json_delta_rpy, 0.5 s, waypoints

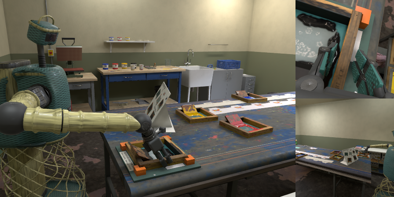R 808 -475 50, 46 22 -86, 39 -92 -3, 46. Base. Camera 734 -1429 597, -1 97 -26, 100 1 1

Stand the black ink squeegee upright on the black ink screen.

{"arm": {"position": {"x": -6.5, "y": -2.1, "z": 27.9}, "rotation": {"roll": 0.5, "pitch": 0.3, "yaw": 0.0}}}
